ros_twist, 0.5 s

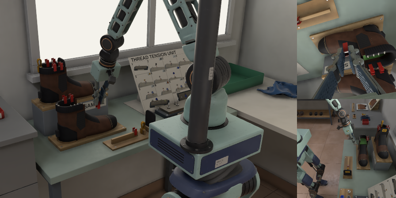R 515 112 202, 37 1 -93, -4 100 0, 11. Base. Camera -682 748 757, 74 -55 -38, -58 -81 3

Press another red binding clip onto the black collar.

twist: {linear: {x: 0.071, y: 0.159, z: 0.076}, angular: {x: 0.00, y: 0.00, z: 0.00}}
gripper: {position: 0.000}
cmd_vel: {linear: {x: 0.000, y: 0.000}, angular: {z: 0.000}}
